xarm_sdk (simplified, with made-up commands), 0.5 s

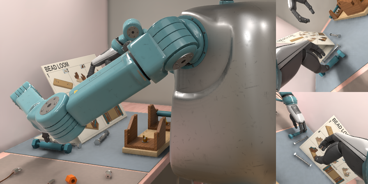R 576 -42 194, 0 0 -100, 87 49 0, 33, tips 15 23 124, 24 71 125, 6 71 125. L 609 156 59, 28 -21 -94, -30 91 -29, 37, tips 15 -21 124, 24 -72 126, 6 -73 125. Base. Camera -522 1023 471, 65 -74 -19, -75 -66 0
right.set_servo_cartesian([575.9, -42.2, 194.2, -179.9, -0.1, 119.6])
right.set_gripper_position(294)
right.move_thumb(14.8, 22.7, 124.5)
right.move_index(24.0, 70.9, 125.4)
right.move_middle(6.3, 71.0, 125.1)
left.set_servo_cartesian([609.2, 156.4, 58.7, -162.6, 11.3, -158.3])
left.set_gripper_position(324)
left.move_thumb(15.0, -20.6, 124.3)
left.move_index(23.7, -72.0, 125.6)
left.move_middle(6.5, -72.5, 125.1)
base.move(0.0, 0.0, 0.0)

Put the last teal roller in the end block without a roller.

right.set_gripper_position(292)
right.move_thumb(14.9, 22.6, 124.5)
right.move_middle(6.3, 70.4, 125.1)
left.set_servo_cartesian([612.8, 155.3, 44.7, -162.6, 11.4, -158.8])
left.set_gripper_position(321)
left.move_thumb(15.3, -21.3, 124.3)
left.move_index(23.7, -72.0, 125.7)
left.move_middle(6.5, -73.2, 125.2)
base.move(0.0, -0.3, 0.0)
